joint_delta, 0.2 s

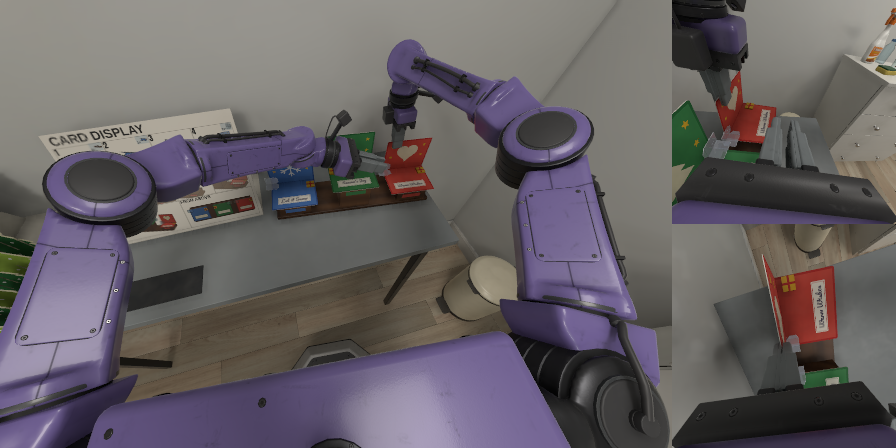R joints 111 23 56 47 -31 -106 -39, 662 -286 151, 0 -11 -99, -100 0 0, 0. L joints 107 4 57 69 35 -42 92, 547 -197 179, -5 -94 -34, -100 5 0, 12. Torso joints 691. Base. Camera 120 -12 575, 55 -9 -83, -16 -99 0

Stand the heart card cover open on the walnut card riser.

R496497499496498503496501 B500500500
